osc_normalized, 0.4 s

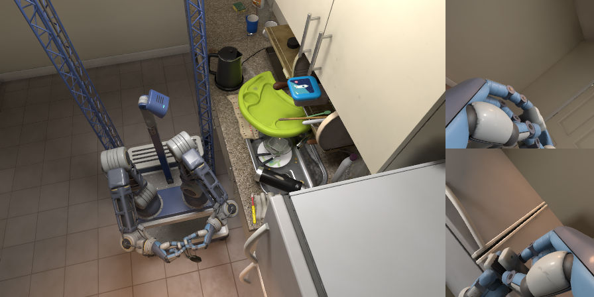R 590 48 1080, -10 99 12, 98 8 16, 0, tips 12 32 103, 13 48 105, 5 37 53, -9 35 48. L 582 69 1091, 3 -97 23, -100 -3 2, 1, tips 14 -30 106, 22 -56 106, 5 -31 89, -8 -32 89. Camera 938 139 2238, -53 11 -84, 22 98 -1

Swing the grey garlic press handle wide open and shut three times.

[-0.002, 0.055, 0.006, -0.033, -0.013, -0.003, 1.00, 0.001, -0.002, 0.011, -0.004, 0.000, 0.017, 0.000, 0.000, 0.000, 0.001, 0.010, -0.010, 0.006, -0.045, -0.015, 0.030, -0.003, 0.001, 1.00, 0.000, 0.000, 0.000, 0.000, 0.000, 0.000, -0.006, 0.000, -0.007, -0.004, -0.020, 0.013]
